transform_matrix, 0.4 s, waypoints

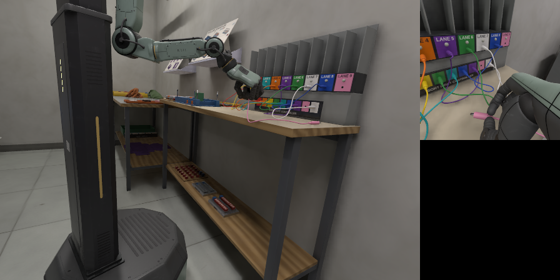R 438 -303 914, 48 17 -86, 33 -94 -1, 0, tips 23 42 129, 25 65 131, 8 54 76, -13 51 68. Base. Camera -312 -827 934, 69 69 -23, 72 -69 7
matrix: 0.815 0.331 0.476 0.438 0.283 -0.944 0.172 -0.303 0.506 -0.005 -0.863 0.914; gripper: 0.000; thumb: 0.023 0.042 0.129; index: 0.025 0.065 0.131; middle: 0.008 0.054 0.076; ring: -0.013 0.051 0.068
base: 0.000 0.000 0.000

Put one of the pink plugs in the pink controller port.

matrix: 0.861 0.029 0.508 0.433 0.026 -1.000 0.013 -0.353 0.509 0.002 -0.861 0.917; gripper: 0.001; thumb: 0.024 0.050 0.125; index: 0.026 0.058 0.127
